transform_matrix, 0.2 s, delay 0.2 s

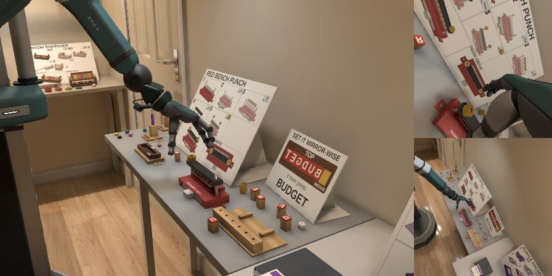R 386 529 108, 41 -2 -91, 4 100 0, 96, tips 15 -12 123, 23 105 124, 6 103 125. Base. Camera 1293 102 474, -84 44 -32, 48 88 -3
matrix: -0.910 0.037 0.413 0.386 0.033 0.999 -0.017 0.529 -0.414 -0.001 -0.910 0.108; gripper: 0.096; thumb: 0.015 -0.012 0.123; index: 0.023 0.105 0.124; middle: 0.006 0.103 0.125
base: 0.000 0.000 0.000

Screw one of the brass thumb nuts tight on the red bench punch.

matrix: -0.910 0.037 0.413 0.386 0.033 0.999 -0.017 0.528 -0.414 -0.002 -0.910 0.100; gripper: 0.077; thumb: 0.015 0.001 0.124; index: 0.023 0.090 0.125; middle: 0.006 0.090 0.125
base: 0.000 0.000 0.001
